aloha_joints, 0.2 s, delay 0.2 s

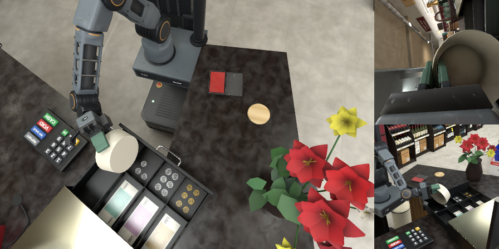R joints 12 22 112 116 73 135, 596 50 204, 67 73 10, 1 13 -99, 11. Torso joints 501. Camera 635 339 781, -28 -12 -95, -28 96 -4
[0.211, 0.381, 1.953, 2.029, 1.269, 2.362, 0.12, 0.501]

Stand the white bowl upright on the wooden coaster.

[0.180, 0.316, 1.979, 2.048, 1.189, 2.286, 0.00, 0.501]
